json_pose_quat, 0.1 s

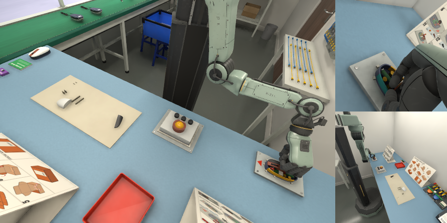R 479 393 34, 0 0 -100, 100 -3 0, 0, tips 22 44 129, 24 69 130, 8 53 89, -14 48 80. Base. Camera 746 -151 621, -64 6 -76, -4 99 11
{"arm": {"position": [0.479, 0.393, 0.034], "rotation": [0.000, -0.718, -0.696, 0.001], "gripper": 0.000, "thumb": [0.022, 0.044, 0.129], "index": [0.024, 0.069, 0.130], "middle": [0.008, 0.053, 0.089], "ring": [-0.014, 0.048, 0.080]}, "base": [0.000, 0.000, 0.000]}

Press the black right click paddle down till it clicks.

{"arm": {"position": [0.478, 0.393, 0.050], "rotation": [0.000, -0.725, -0.689, 0.001], "thumb": [0.022, 0.048, 0.129], "index": [0.024, 0.065, 0.131]}}
